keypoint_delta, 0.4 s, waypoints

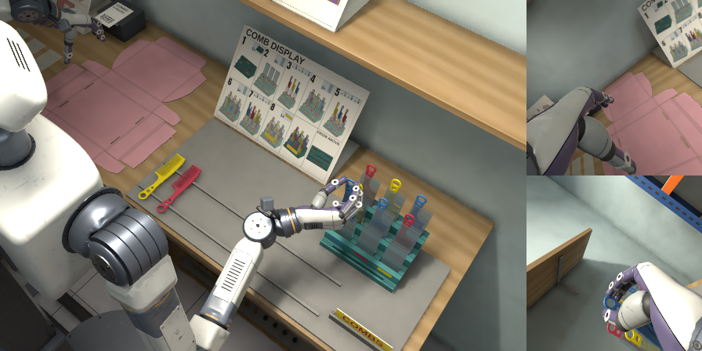R 233 973 680, 61 -17 78, 77 -13 -63, 18, tips 15 28 125, 24 61 126, 6 61 125, -10 43 55, -22 42 51. L -427 977 1102, 0 100 0, -61 0 -79, 96, tips 15 12 123, 21 -106 124, 4 -106 125, -13 -107 122, -28 -104 102. Camera 1272, 4 81 58, 100 -4 0

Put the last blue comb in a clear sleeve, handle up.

R513537514513528492490532512t501516496i499492497m500494497r500500500l501500501 L502500500499500500499500500
